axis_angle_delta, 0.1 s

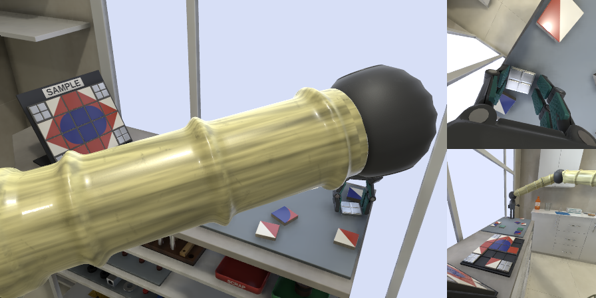R 724 -801 35, 1 -1 -100, -1 100 -1, 57. Camera -93 -598 630, 86 13 -50, 15 -99 1

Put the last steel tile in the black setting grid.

position: 0.0 -0.1 -0.4; rotation: -0.40 -0.89 -0.22 0.1
